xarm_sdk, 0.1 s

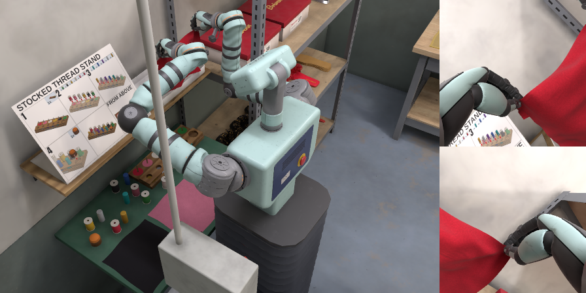R 501 -238 661, 58 -5 -81, 81 -7 58, 0, tips 13 39 102, 17 47 104, 3 45 103. L 486 -41 652, 58 -5 -81, -81 7 -58, 0, tips 12 -40 102, 19 -45 105, 4 -44 104. Base. Camera -525 885 1544, 45 -55 -71, -79 -62 -2
right.set_servo_cartesian([501.4, -237.9, 660.6, 144.5, 0.0, 85.3])
right.set_gripper_position(0)
right.move_thumb(12.9, 38.8, 101.7)
right.move_index(17.4, 46.6, 104.4)
right.move_middle(3.4, 45.3, 103.4)
left.set_servo_cartesian([486.4, -41.3, 652.2, -144.5, -0.1, -95.2])
left.set_gripper_position(0)
left.move_thumb(11.9, -39.6, 102.4)
left.move_index(19.0, -44.9, 104.8)
left.move_middle(4.0, -44.0, 104.5)
base.move(0.0, 0.0, 0.0)

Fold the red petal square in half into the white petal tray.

right.set_servo_cartesian([501.7, -237.5, 662.1, 144.4, -0.1, 85.4])
right.move_thumb(15.4, 53.6, 94.4)
right.move_index(16.9, 33.9, 98.8)
right.move_middle(3.7, 41.4, 101.3)
left.set_servo_cartesian([486.0, -41.0, 653.8, -144.4, -0.1, -95.2])
left.set_gripper_position(1)
left.move_thumb(16.0, -56.7, 93.3)
left.move_index(17.0, -31.6, 98.8)
left.move_middle(3.7, -39.3, 101.5)
base.move(-0.1, 0.0, 0.0)
